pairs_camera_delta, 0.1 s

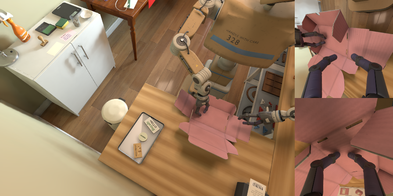R 355 97 997, 23 70 67, 83 -50 24, 19, tips 0 -18 146, 0 18 147. L 556 132 897, -60 24 76, 73 54 41, 36, tips 0 27 146, 0 -26 147. Base. Camera 1723, -1 -43 -90

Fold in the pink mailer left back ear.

R: position x=+1 y=+2 z=+7 rotation rx=+0.5 ry=+0.3 rz=-0.1 grip=+11 thumb thumb_x=+0 thumb_y=-6 thumb_z=+2 index index_x=+0 index_y=+4 index_z=+2 | L: position x=+3 y=+43 z=-10 rotation rx=-9.3 ry=+0.3 rz=+12.9 grip=+1 thumb thumb_x=+0 thumb_y=+0 thumb_z=+0 index index_x=+0 index_y=+0 index_z=+0 | base forward=+0 left=+0 turn_left=+0.0
